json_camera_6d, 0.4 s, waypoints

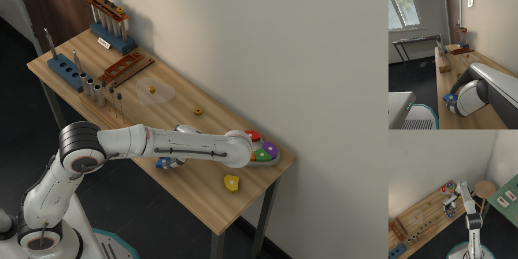R -94 95 1377, -62 58 52, -24 -78 58, 7, tips 21 44 176, 22 84 178, 9 62 95, -14 57 85, -30 58 76. Base. Camera 1968, -1 -62 -78
{"arm": {"position": [-0.094, 0.095, 1.377], "rotation": [-0.746, -0.234, -0.623, -0.242, -0.777, 0.581], "gripper": 0.007, "thumb": [0.021, 0.044, 0.176], "index": [0.022, 0.084, 0.178], "middle": [0.009, 0.062, 0.095], "ring": [-0.014, 0.057, 0.085], "little": [-0.030, 0.058, 0.076]}, "base": [0.000, 0.000, 0.000]}

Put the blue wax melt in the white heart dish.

{"arm": {"position": [-0.040, 0.077, 1.364], "rotation": [-0.792, -0.455, -0.407, 0.155, -0.795, 0.587], "gripper": 0.000, "thumb": [0.022, 0.052, 0.175], "index": [0.023, 0.077, 0.176], "middle": [0.009, 0.063, 0.090], "ring": [-0.014, 0.058, 0.082], "little": [-0.030, 0.059, 0.073]}, "base": [0.000, 0.000, 0.000]}
